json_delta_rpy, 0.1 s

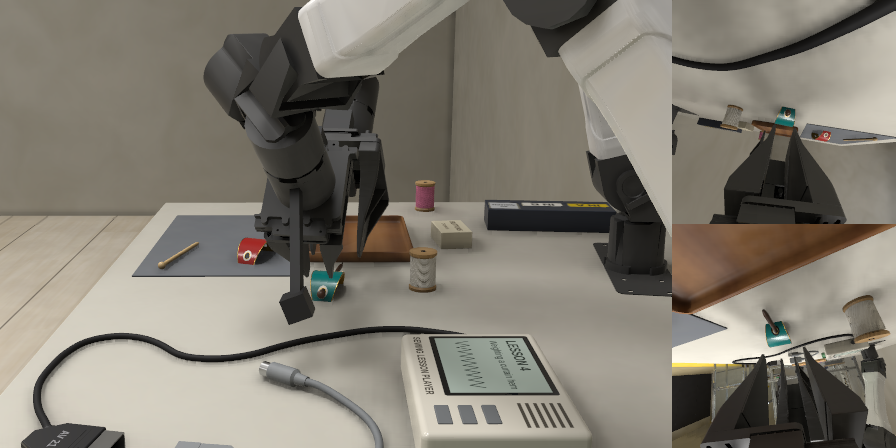R 394 -184 46, 3 74 -68, -100 5 1, 48. L 400 -101 46, -6 -74 -67, 100 -6 -2, 22. Camera 259 672 297, 15 -96 -25, -99 -16 0

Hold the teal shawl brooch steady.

{"right": {"position": {"x": 0.5, "y": 1.6, "z": -4.9}}, "left": {"position": {"x": -0.8, "y": -3.7, "z": -5.5}, "rotation": {"roll": 0.7, "pitch": -0.3, "yaw": 0.1}}}
